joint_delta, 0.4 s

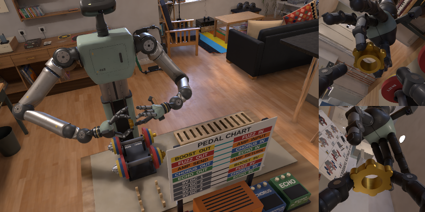R joints 36 55 -71 112 0 32 21, 459 1 274, 15 98 12, -51 -2 86, 39, tips 0 -29 144, 23 78 145, 0 27 146, -23 78 145. L joints 5 36 -10 116 -58 20 65, 452 49 274, 17 -98 -6, -48 -3 -88, 63, tips 0 41 145, 23 -100 132, 0 -39 146, -23 -102 129. Torso joints 839. Base. Camera 1319 -76 980, -78 22 -59, 33 94 -8

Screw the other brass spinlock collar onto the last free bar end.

R500501500501500500501485t500527490i500501500m500463484r500500500 L517474479502509463516499t500500500i500497497m500500500r500500500 B500500500
